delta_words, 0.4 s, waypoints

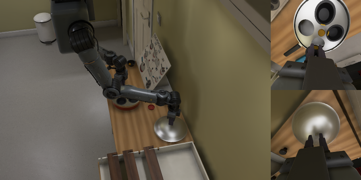R 215 1350 1098, 0 100 0, -31 1 -95, 24. L -107 1309 1388, 0 100 0, -56 1 -83, 15. Base. Camera 1428, -1 70 72, 100 1 0

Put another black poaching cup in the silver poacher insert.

R right 0 tipaway 0 L right 7 down 20 near 19 tipnear 1 ccw 1 close 4 B500500500
